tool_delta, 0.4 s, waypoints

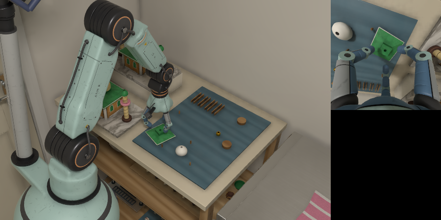R -20 1109 1140, -1 100 0, -55 0 83, 59, tips 0 -37 147, 32 19 147, -32 19 147. Base. Camera 1180, 0 67 74, 100 0 0

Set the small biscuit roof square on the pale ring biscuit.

R500499515500500500490t500505500i496497500m505497500 B500500500
